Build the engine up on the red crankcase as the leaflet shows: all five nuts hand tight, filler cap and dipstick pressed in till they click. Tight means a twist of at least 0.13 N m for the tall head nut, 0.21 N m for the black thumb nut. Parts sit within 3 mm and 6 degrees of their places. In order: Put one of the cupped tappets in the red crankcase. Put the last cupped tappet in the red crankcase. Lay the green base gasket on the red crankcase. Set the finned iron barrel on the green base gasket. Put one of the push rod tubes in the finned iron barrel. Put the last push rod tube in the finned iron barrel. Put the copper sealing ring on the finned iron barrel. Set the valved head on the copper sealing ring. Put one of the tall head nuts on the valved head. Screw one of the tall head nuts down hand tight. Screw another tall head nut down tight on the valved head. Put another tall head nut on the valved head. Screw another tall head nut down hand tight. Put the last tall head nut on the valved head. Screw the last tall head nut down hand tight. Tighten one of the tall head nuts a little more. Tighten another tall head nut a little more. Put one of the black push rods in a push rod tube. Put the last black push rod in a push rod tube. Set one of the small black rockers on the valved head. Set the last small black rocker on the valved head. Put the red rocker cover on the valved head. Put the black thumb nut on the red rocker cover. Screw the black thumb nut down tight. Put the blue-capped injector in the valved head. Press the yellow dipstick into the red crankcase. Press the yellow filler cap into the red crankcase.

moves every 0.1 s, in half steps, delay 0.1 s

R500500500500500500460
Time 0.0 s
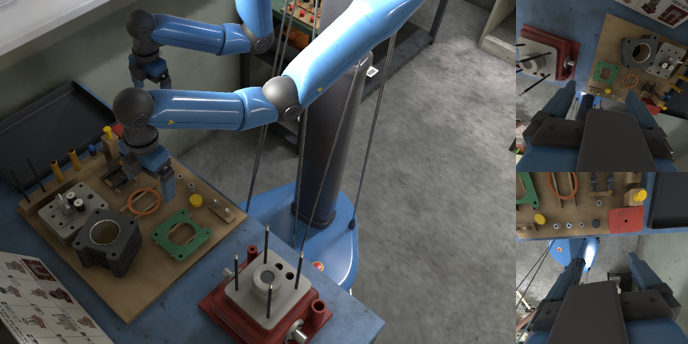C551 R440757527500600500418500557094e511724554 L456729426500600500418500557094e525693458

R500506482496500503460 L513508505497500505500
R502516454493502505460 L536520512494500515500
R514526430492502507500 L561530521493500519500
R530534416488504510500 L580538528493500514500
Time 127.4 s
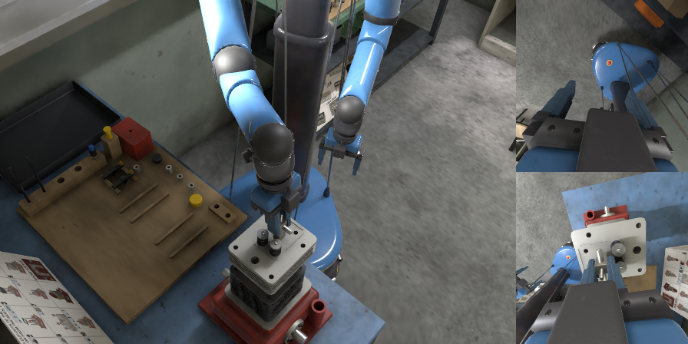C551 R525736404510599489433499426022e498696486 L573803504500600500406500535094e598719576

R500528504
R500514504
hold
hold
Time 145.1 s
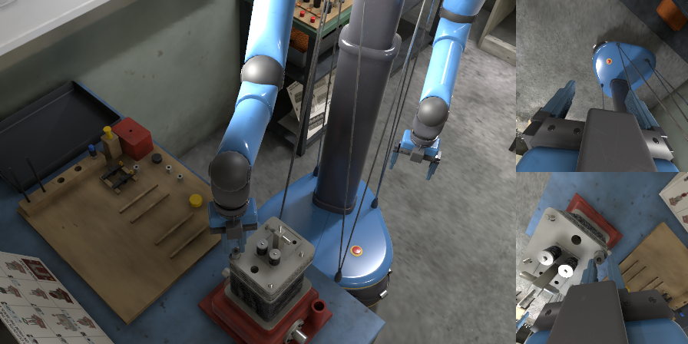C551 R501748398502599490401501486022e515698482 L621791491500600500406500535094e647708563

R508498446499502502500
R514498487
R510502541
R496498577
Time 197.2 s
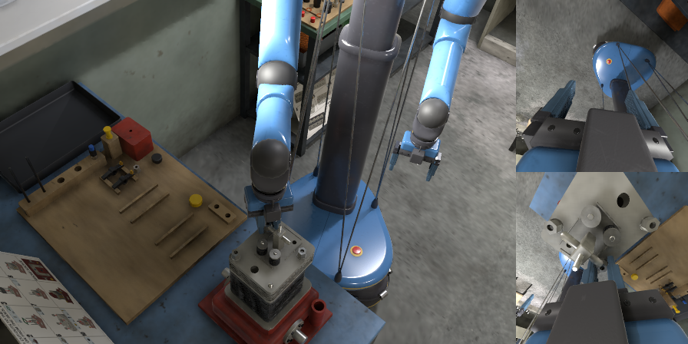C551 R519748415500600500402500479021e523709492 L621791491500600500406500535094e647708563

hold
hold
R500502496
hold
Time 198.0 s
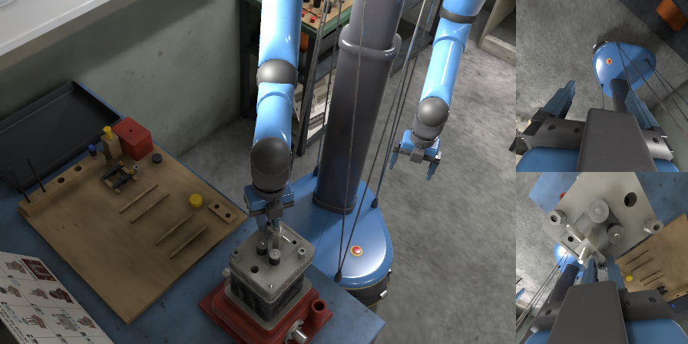C551 R519748415500600500410500457021e523709492 L621791491500600500406500535094e646708563

R498500499500440500500
R498500499500472500500
hold
hold
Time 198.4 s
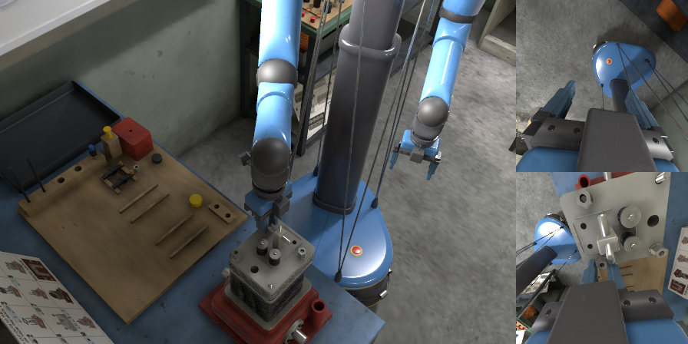C551 R518748415500600500430500429021e523709492 L621791491500600500406500535094e647708563

R502498501500500500486
hold
hold
hold
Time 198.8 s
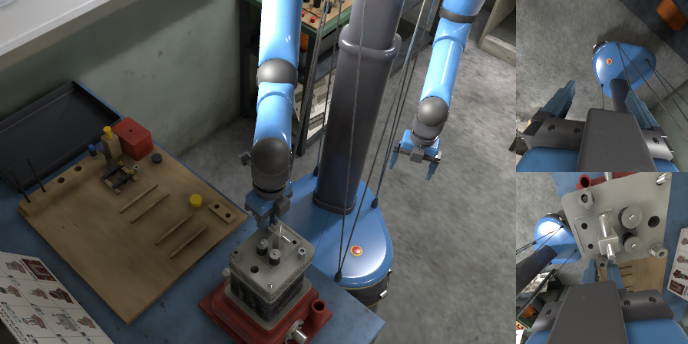C551 R519748415500600500430500429016e523709492 L621791491500600500406500535094e647708563

hold
hold
R500500500500520500500
R500500500500556500500
R500500500500582500500
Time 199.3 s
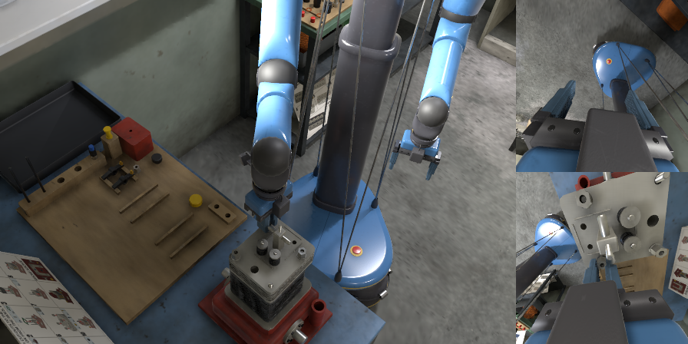C551 R519748415500600500423500437016e523709492 L621791491500600500406500535094e647708563

R500500500500590500500
R499500502500592500500
R499500502500592500500
R500500500502572501500
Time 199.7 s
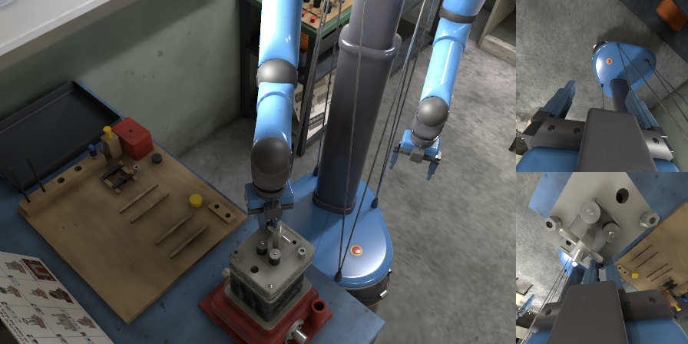C551 R519748415500600500400500497017e523709493 L621791491500600500406500535094e647708563

R500500500502536501500
R500500500500512500500
hold
hold
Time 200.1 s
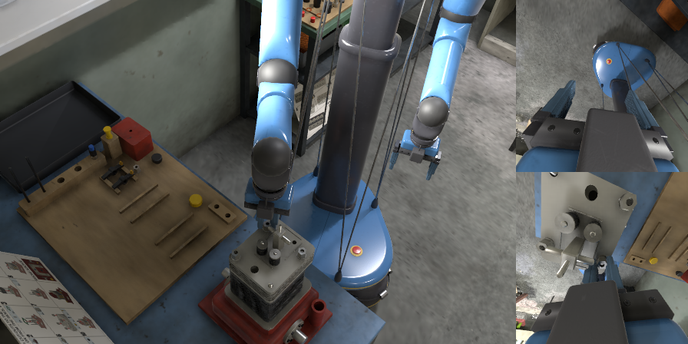C551 R519748415500600501402500521018e524709492 L621791491500600500406500535094e647708563

R500500500500502500510
R500500500500502500503
R496486503496500500506
R491464504488500501500
R475462523485504503500
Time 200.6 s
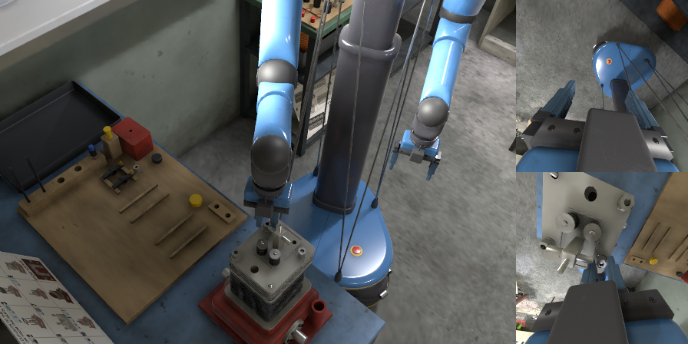C551 R518744415500600496402501521024e523710494 L621791491500600500406500535094e646708563

R449484550485508503500
R430508570490510502500
R426526574497508501500
R426536572504506502500
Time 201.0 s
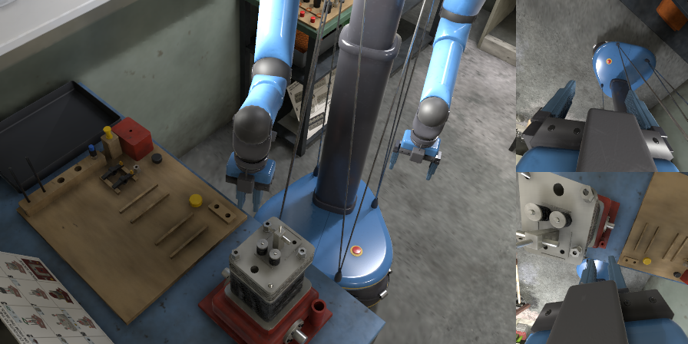C551 R504744428498599489404501527024e519717507 L621791491500600500406500535094e646708563

R429542571508508502500
R431544572510512498500
R431544572510516498500
R431544572507518499500
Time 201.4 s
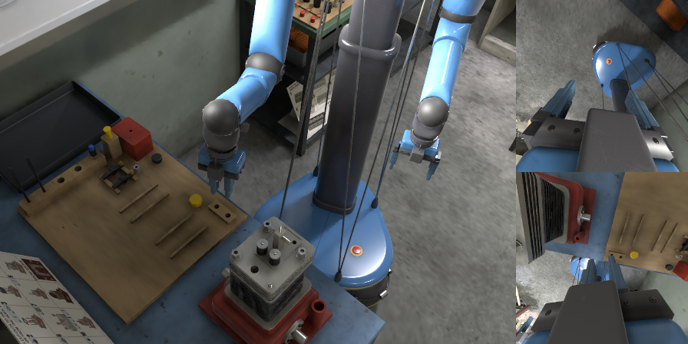C551 R488754444498600495406500535024e516721518 L621791491500600500406500535094e646708563

R431546572504518500500
R430546570502516501500
R431546568499514502500
R433546569499514502500
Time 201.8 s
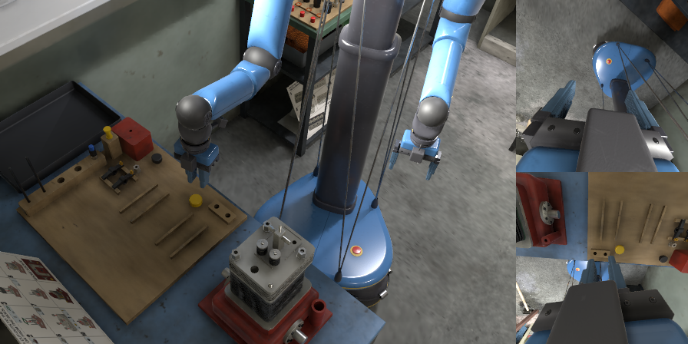C551 R472764459497600497412499547024e515724527 L621791491500600500406500535094e646708563

R434546567499514502500
R432546566498514504500
R431548568498512504500
R431548568497512501500
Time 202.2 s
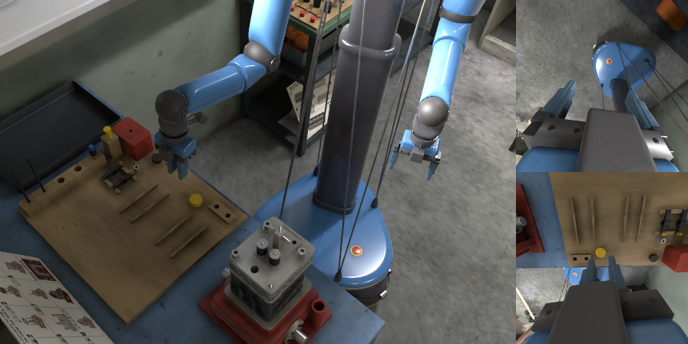C551 R459773472496600496416499555024e514725533 L621791491500600500406500535094e646708563

R431548568497512501500
R431548568498514504500
R431546568498514504500
R431546568499512502500
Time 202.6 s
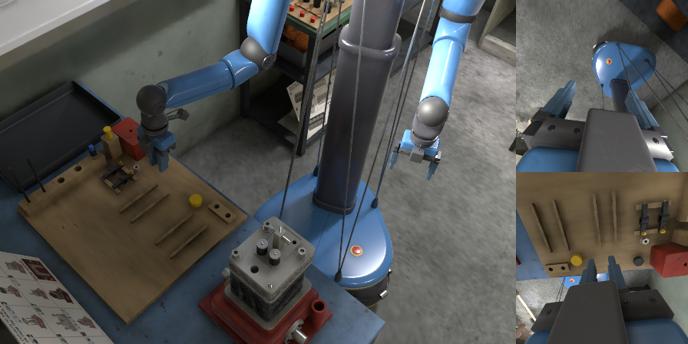C551 R442786488495600494423500563024e511725537 L621791491500600500406500535094e646708563

R429546567499512502500
R430546565498512504500
R433548564498514504500
R446548553501510503500
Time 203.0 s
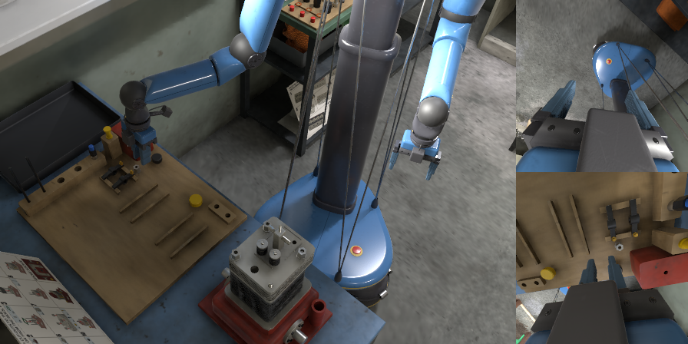C551 R427796503494600493429501571024e503723537 L621791491500600500406500535094e646708563

R466546532501506503500
R484538514
R495526504
R498512499
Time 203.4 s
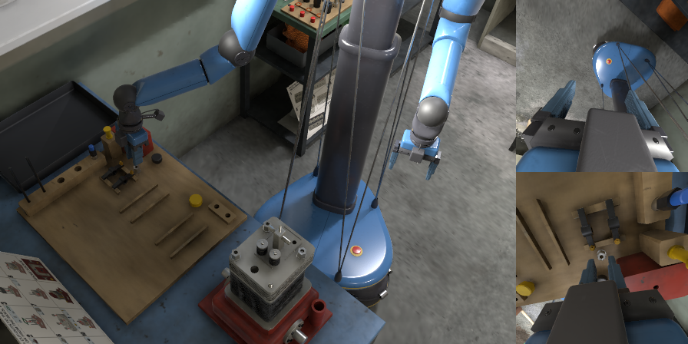C551 R422804507493600493431500573024e498722537 L621791491500600500406500535094e646708563

R501506498
R501504498
hold
hold
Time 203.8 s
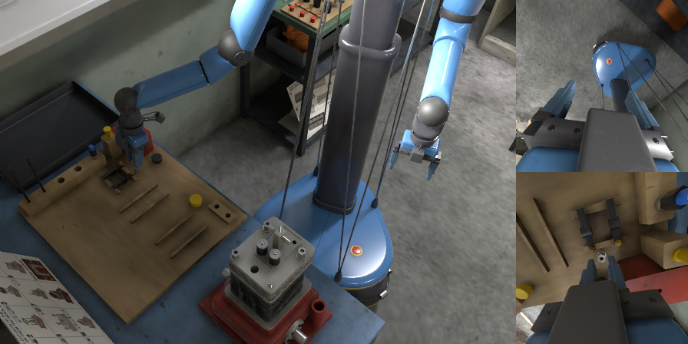C551 R422806507492599493431500572024e497721537 L621791491500600500406500535094e647708563

hold
R500500500
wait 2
R500514500500496500500
R502530501500494500500
R503532499498494499500
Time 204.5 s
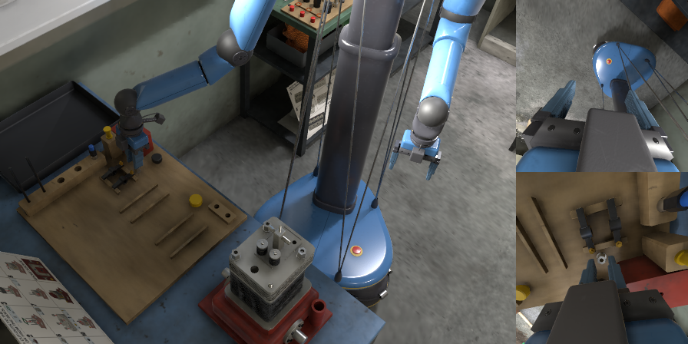C551 R422808507493599493430500571024e497721536 L621791491500600500406500535094e647708563

R501526498498494499500
R502514501
R502504501
hold
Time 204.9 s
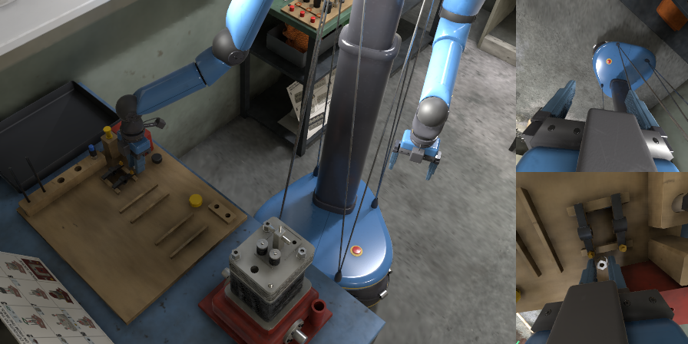C551 R422813507493599492428501569024e494720536 L621791491500600500406500535094e646708563

R500498500500500500488
hold
hold
hold
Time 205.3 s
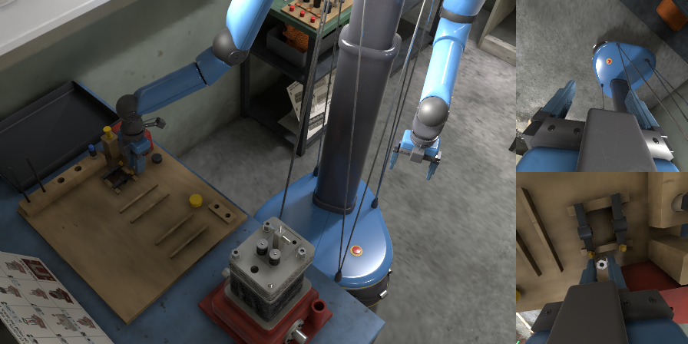C551 R422813507493599492427501569016e494720536 L621791491500600500406500535094e647708563

hold
hold
R500500500500500500494
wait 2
R505476494
R513452484500498500500
R533446463500492500500
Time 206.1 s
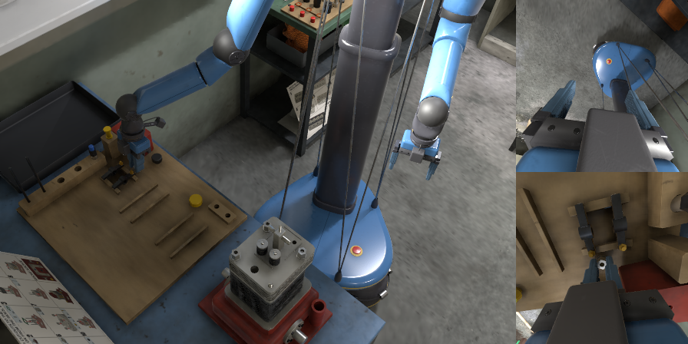C551 R422811507493599492427501569016e496721536 L621791491500600500406500535094e647708563

R551450441500486500500
R562452428500482500500
R565454423500482500500
R566456421500484500500
